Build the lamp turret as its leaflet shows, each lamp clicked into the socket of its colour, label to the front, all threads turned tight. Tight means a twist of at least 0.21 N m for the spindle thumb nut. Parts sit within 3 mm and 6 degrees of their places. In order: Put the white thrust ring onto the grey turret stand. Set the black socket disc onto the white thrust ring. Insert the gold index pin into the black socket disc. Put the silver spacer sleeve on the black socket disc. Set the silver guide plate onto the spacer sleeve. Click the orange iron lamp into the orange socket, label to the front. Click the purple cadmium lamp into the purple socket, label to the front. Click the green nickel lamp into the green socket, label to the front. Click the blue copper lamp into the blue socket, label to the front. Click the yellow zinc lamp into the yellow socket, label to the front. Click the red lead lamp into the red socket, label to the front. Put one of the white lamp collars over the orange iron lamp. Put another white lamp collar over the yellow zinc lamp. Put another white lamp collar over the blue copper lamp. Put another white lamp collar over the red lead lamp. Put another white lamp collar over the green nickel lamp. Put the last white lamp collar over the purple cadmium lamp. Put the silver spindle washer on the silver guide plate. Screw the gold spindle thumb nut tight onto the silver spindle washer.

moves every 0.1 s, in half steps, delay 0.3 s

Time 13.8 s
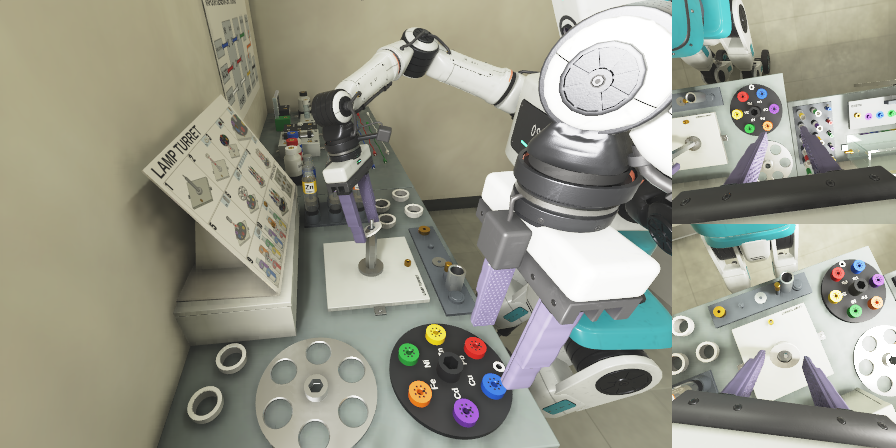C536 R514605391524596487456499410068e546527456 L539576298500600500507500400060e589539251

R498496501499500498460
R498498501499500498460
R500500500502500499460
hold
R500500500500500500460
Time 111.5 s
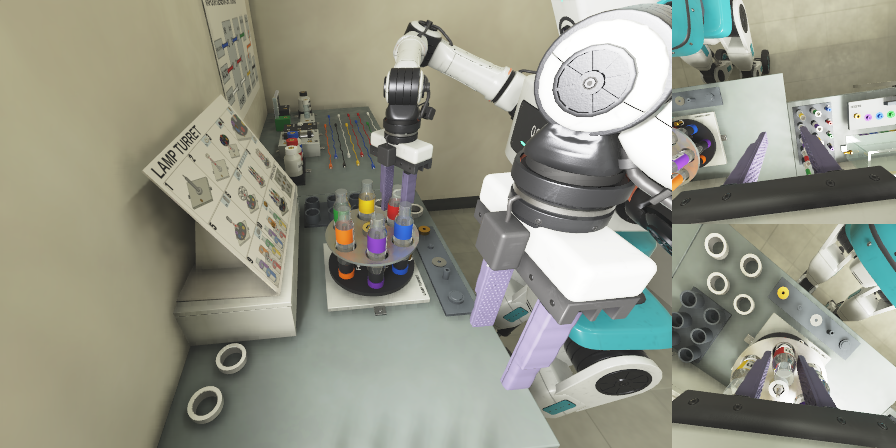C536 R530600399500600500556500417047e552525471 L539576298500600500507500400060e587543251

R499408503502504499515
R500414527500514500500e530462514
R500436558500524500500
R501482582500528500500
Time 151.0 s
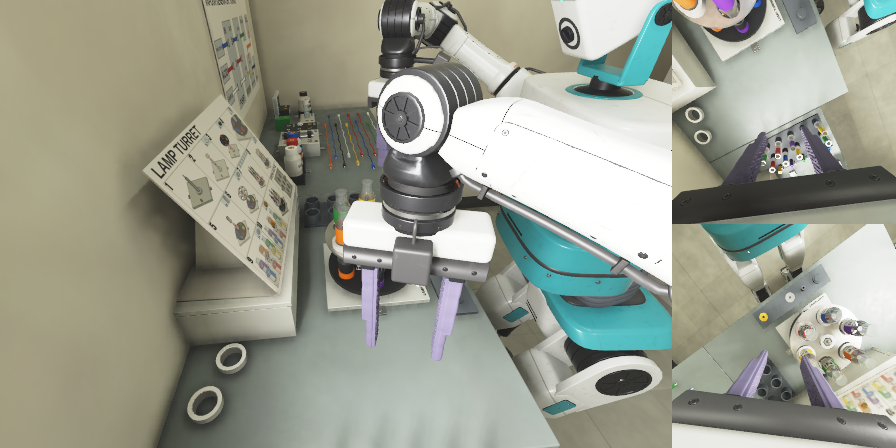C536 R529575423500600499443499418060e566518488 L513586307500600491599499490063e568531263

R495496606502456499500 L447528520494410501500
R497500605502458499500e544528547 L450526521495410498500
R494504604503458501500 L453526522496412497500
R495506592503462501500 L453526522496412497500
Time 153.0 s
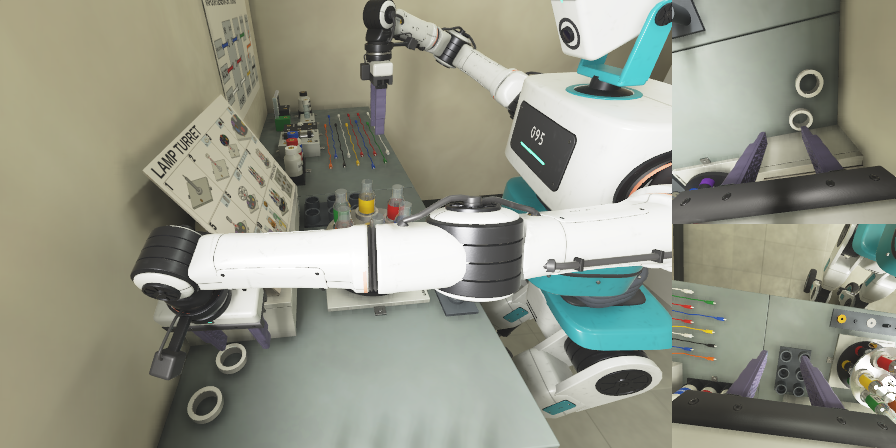C536 R527576470500600500506500400060e585534511 L453618333495595531402500482063e532551308

L482512504501472502500
L492506502501486502500
L497502499501494502500
L499502498500498500500
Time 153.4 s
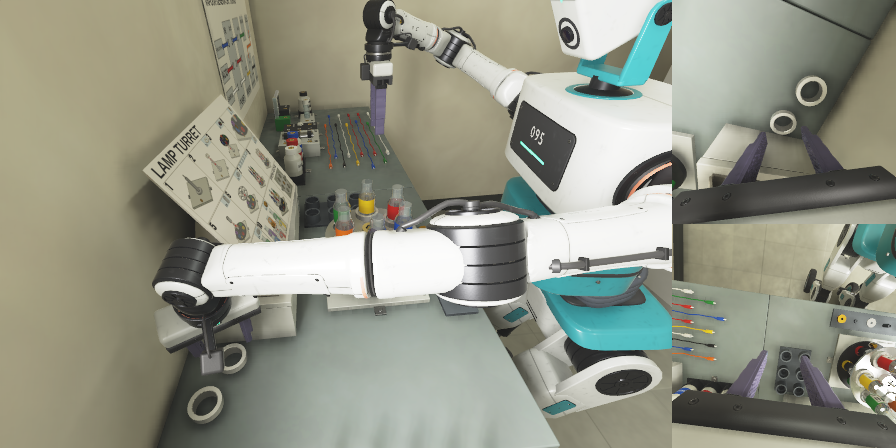C536 R527576470500600500506500400060e585534511 L446623334482594529415500447063e532551308

hold
L501500502500500500500
hold
hold
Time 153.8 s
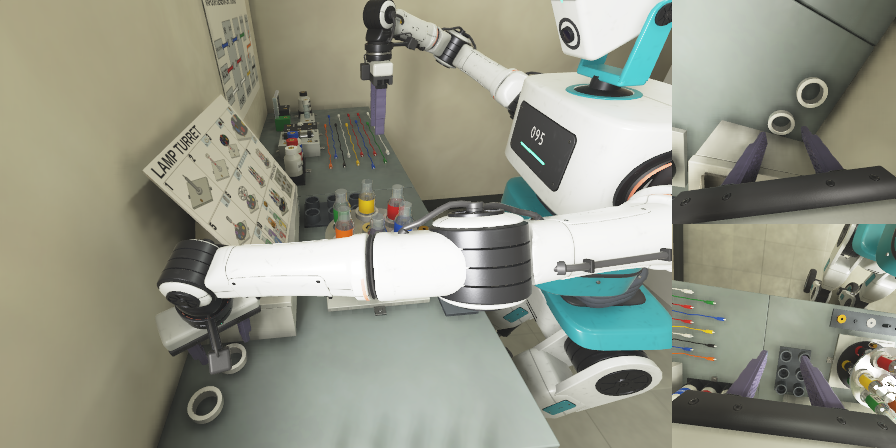C536 R527576470500600500506500400060e585534511 L445623334481594528417500444063e532551307

L500502500
L500514500
L503524501
L504528503
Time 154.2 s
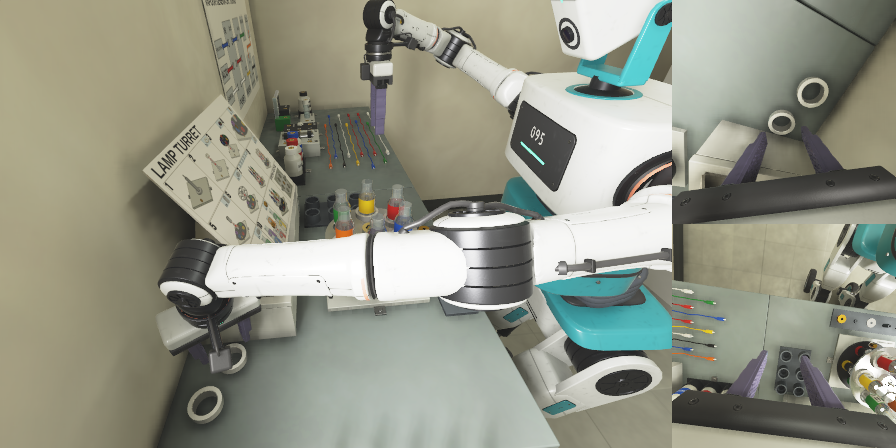C536 R527576470500600500506500400060e585534511 L445623334481594528417500444063e532550306

L504528503
L501524502
L500518500
hold
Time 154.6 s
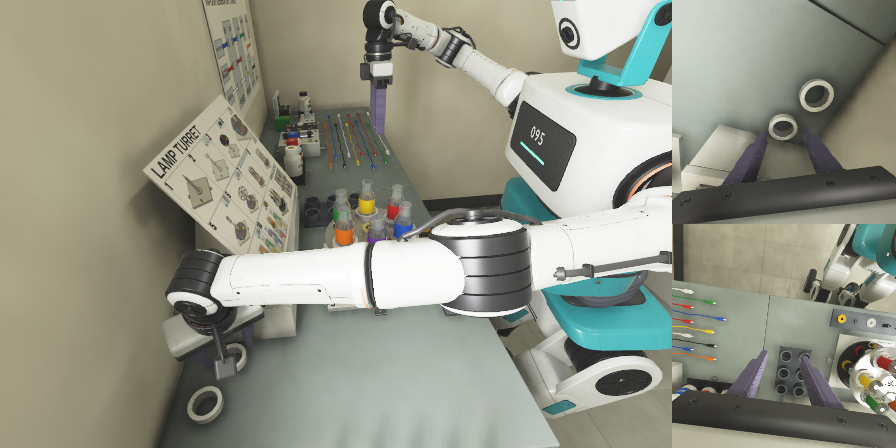C536 R527576470500600500506500400060e585534511 L446629335481594529417500444063e532553306

hold
L500500500500500500460
L500500500500500500460
L500500500500500500460
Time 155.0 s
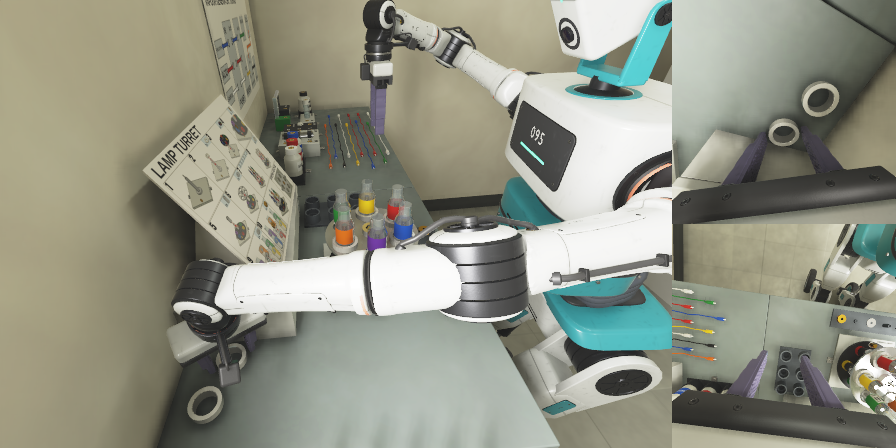C536 R527576470500600500506500400060e585534511 L446631335481594529417500444063e532554306

hold
L500500500500500500460
L500500500500500500490
L500496500500500500490
L500478500500500500490
L500454500
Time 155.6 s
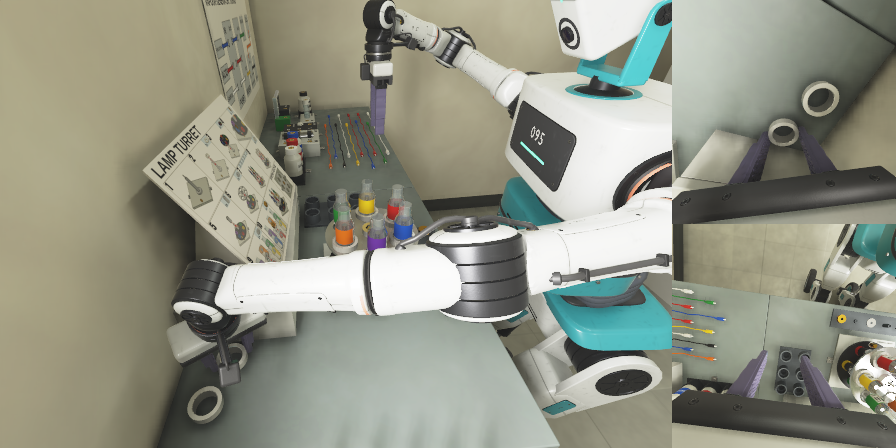C536 R527576470500600500506500400060e585534511 L446631335481594529417500444053e532554306

L500426500
L504406500500502500500
L531410504500510500500
L561424510500520500500
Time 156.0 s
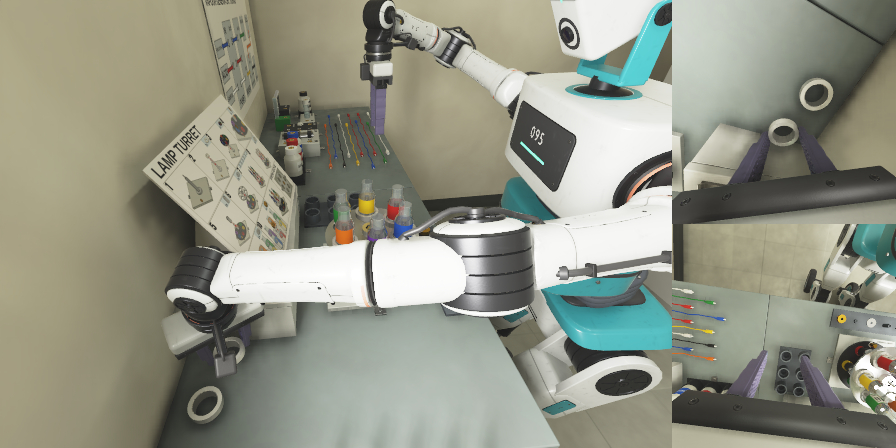C536 R527576470500600500506500400060e585534511 L446622335481594528417500444053e533549305

L580434516500526500500
L589440525501530497500
L589442536501532497500e537452462
L584442543501534497500e529456479
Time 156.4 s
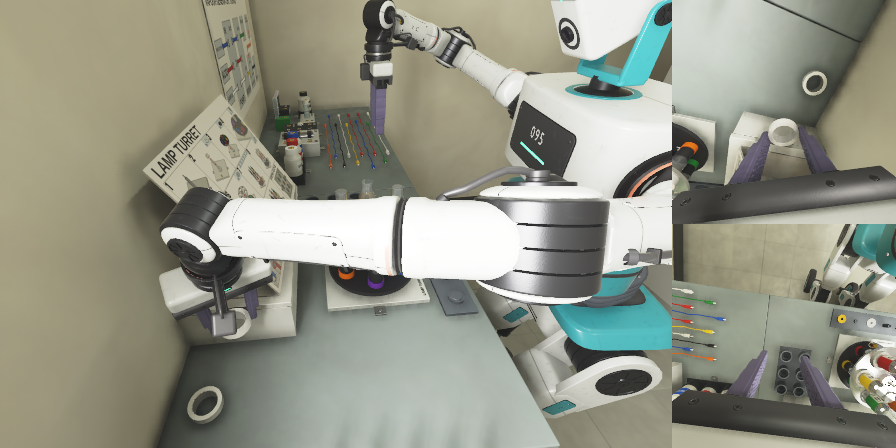C536 R527576470500600500506500400060e585534511 L457604337484594530411499455053e539535294

L581444551499534498500
L575444561499532498500
L570446568501532497500
L563450576502534499500
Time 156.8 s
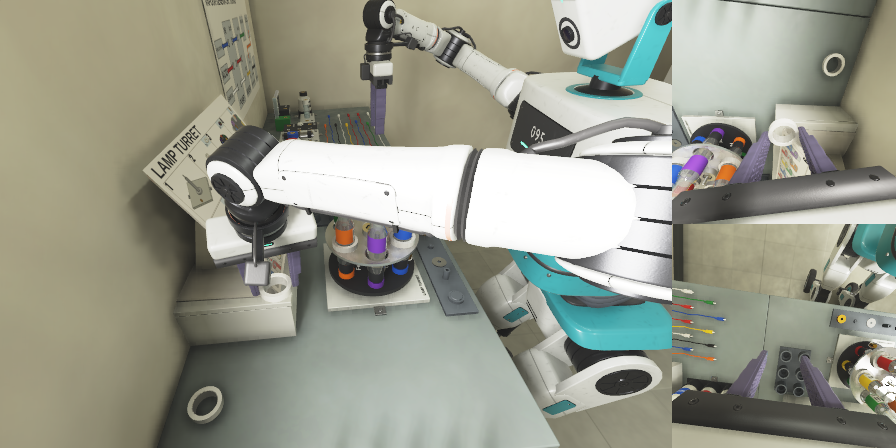C536 R527576470500600500506500400060e585534511 L476591346492594533402499478053e547525287

L556454581500532500500
L551458588500532500500
L543464595502532499500
L536468598502532499500
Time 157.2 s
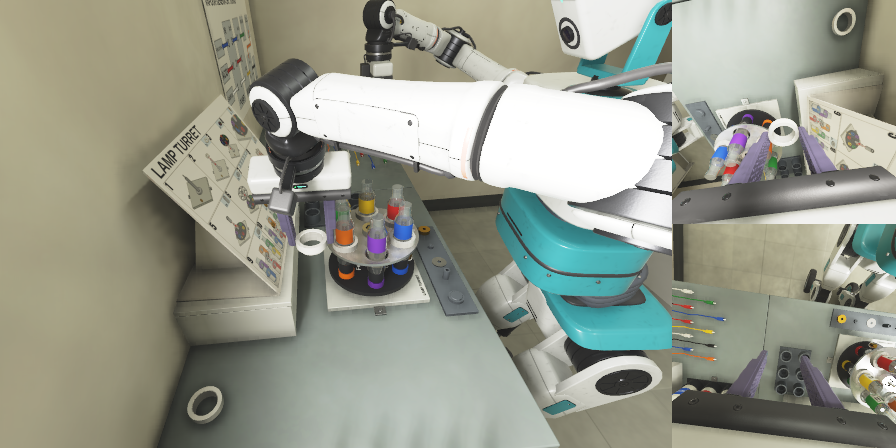C536 R527576470500600500506500400060e585534511 L490580362500594534400499503053e548519292

L530478599499532498500
L523488600500530500500
L515502589502526499500
L507514568502520499500
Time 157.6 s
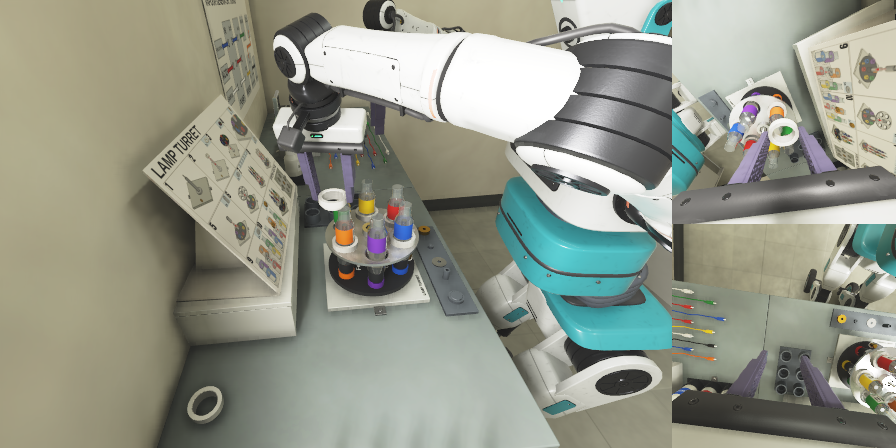C536 R527576470500600500506500400060e585534511 L498573383509594532404500527053e543517307

L502518539503514501500
L501516515501508502500
L500510504
hold
